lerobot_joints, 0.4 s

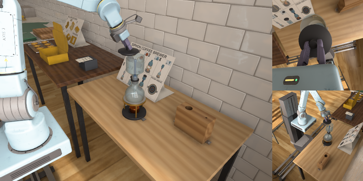R joints -62 14 -83 109 -139 -49 -13, 526 -75 397, 50 -7 -86, -13 -99 0, 20. Torso joints 492. Camera 36 -697 641, 56 65 -51, 76 -64 2
{"j1.pos": -61.7, "j2.pos": 13.6, "j3.pos": -83.0, "j4.pos": 108.5, "j5.pos": -139.4, "j6.pos": -49.1, "j7.pos": -13.3, "grip.pos": 28, "t1.pos": 492.0}

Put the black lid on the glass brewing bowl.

{"j1.pos": -48.2, "j2.pos": 19.0, "j3.pos": -72.2, "j4.pos": 104.0, "j5.pos": -131.9, "j6.pos": -50.8, "j7.pos": -17.3, "grip.pos": 1, "t1.pos": 492.0}
